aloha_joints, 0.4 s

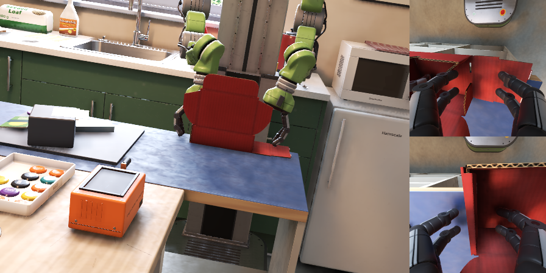R joints -16 -16 42 76 140 114 66, 472 -97 17, 17 0 -99, -3 100 -1, 65, tips 18 -41 142, 18 40 142, -18 41 143, -18 -41 143. L joints -5 -24 42 88 57 -122 -38, 425 100 40, 10 -27 -96, 0 96 -27, 72, tips 18 45 147, 18 -43 147, -18 -44 147, -18 44 147. Torso joints 804. Base. Camera 1889 55 452, -95 -8 -29, -13 98 14
[-0.092, -0.412, 0.730, 1.539, 1.002, -2.135, -0.665, 0.57, 0.018, 0.045, 0.147, 0.018, -0.043, 0.147, -0.018, -0.044, 0.147, -0.018, 0.044, 0.147, -0.279, -0.277, 0.734, 1.333, 2.436, 1.994, 1.152, 0.52, 0.018, -0.041, 0.142, 0.018, 0.040, 0.142, -0.018, 0.041, 0.143, -0.018, -0.041, 0.143, 0.804, 0.000, 0.000, 0.000]

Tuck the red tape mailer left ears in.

[-0.167, -0.421, 0.761, 1.514, 0.984, -2.192, -0.560, 0.60, 0.018, 0.045, 0.147, 0.018, -0.046, 0.147, -0.018, -0.044, 0.147, -0.018, 0.044, 0.147, -0.305, -0.271, 0.703, 1.320, 2.418, 1.948, 1.205, 0.68, 0.018, -0.041, 0.142, 0.018, 0.060, 0.145, -0.018, 0.041, 0.143, -0.018, -0.041, 0.143, 0.803, 0.000, 0.000, 0.000]
